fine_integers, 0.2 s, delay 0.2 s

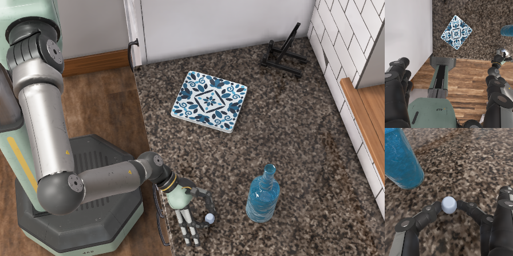R 437 -556 53, 59 -52 -62, -66 -75 0, 22, tips 0 -20 145, 23 89 140, 0 19 146, -23 89 140. L 478 -88 583, 0 0 -100, 0 -100 0, 126, tips 0 76 145, 23 -74 147, 0 -74 147, -23 -74 147. Camera 256 -1163 1598, 11 50 -86, 98 -22 0
43684,-55641,5275,24078,-9143,11678,2206,0,-2038,14459,2303,8864,14030,0,1938,14642,-2303,8861,14032,47823,-8776,58305,-31393,11,31,12610,0,7575,14485,2303,-7409,14653,0,-7409,14653,-2303,-7409,14653

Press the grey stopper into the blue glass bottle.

45326,-55260,13139,24571,-8404,11918,684,0,-1132,14157,2303,8934,13982,0,486,14138,-2303,8930,13985,47783,-8738,58321,-31405,12,11,12610,0,7575,14486,2303,-7409,14653,0,-7409,14653,-2303,-7409,14653
